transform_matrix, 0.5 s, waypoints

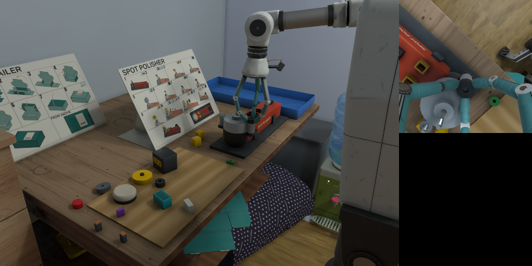R 440 -437 872, 0 0 -100, -25 97 0, 23, tips 0 -18 199, 16 9 199, -16 8 199. Base. Camera -3 468 1297, 53 -73 -44, -81 -59 0
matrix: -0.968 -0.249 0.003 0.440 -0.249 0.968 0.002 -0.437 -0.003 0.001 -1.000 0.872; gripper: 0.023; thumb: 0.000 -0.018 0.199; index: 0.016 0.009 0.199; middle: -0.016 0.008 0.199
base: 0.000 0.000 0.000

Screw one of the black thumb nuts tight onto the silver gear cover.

matrix: -0.977 -0.212 0.001 0.439 -0.212 0.977 0.003 -0.435 -0.002 0.003 -1.000 0.873; gripper: 0.031; thumb: 0.000 -0.022 0.199; index: 0.019 0.011 0.200; middle: -0.018 0.010 0.199
